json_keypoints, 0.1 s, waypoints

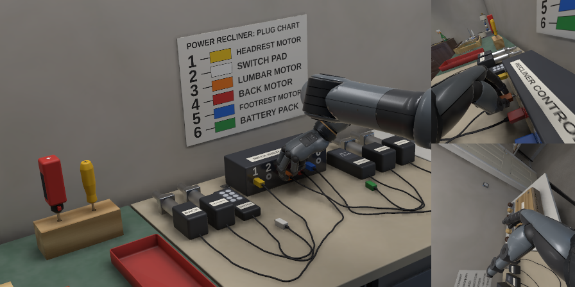R 486 -18 383, 55 83 7, 79 -49 -37, 96, tips 17 -13 122, 29 106 123, 6 107 125, -18 107 121. L 526 594 52, 19 32 -93, 72 -69 -9, 10, tips 15 -34 123, 25 -60 125, 6 -60 125, -14 -43 56. Camera -1032 382 754, 90 23 -36, 23 -97 -7
{"right": {"points": [419.3, -117.6, 375.0, 440.2, 10.6, 404.8, 531.5, -46.8, 362.0], "thumb": [16.8, -12.7, 121.9], "index": [29.1, 106.0, 123.5], "middle": [5.6, 107.0, 124.6], "ring": [-18.0, 106.8, 121.1]}, "left": {"points": [502.4, 556.0, 163.0, 536.3, 584.3, 50.4, 514.9, 604.6, 53.0], "thumb": [15.3, -34.1, 123.4], "index": [24.7, -60.1, 124.7], "middle": [5.6, -60.4, 124.7], "ring": [-13.6, -42.9, 56.1]}}

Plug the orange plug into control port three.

{"right": {"points": [419.8, -117.8, 374.8, 440.7, 10.4, 404.7, 531.9, -47.0, 361.8]}, "left": {"points": [512.0, 558.4, 159.1, 543.8, 594.2, 48.6, 528.7, 607.1, 50.3], "thumb": [22.8, -73.1, 104.4], "index": [22.7, -40.0, 116.6], "middle": [5.6, -40.5, 114.7], "ring": [-13.4, -42.5, 56.3]}}
